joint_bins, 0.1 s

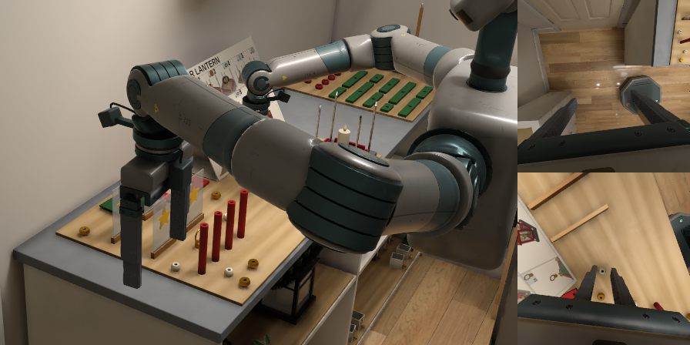R joints 77 55 -93 90 -97 77 -11, 617 -405 71, -1 0 -100, -73 69 1, 33. L joints -7 113 17 118 114 -88 32, 427 477 391, 0 0 -100, 0 -100 0, 128. Torso joints 786. Base. Camera -44 1377 1068, 30 -83 -47, -92 -38 8

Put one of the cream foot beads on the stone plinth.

128 128 128 128 128 127 128 65 128 128 128 128 128 128 128 255 128 128 128 128
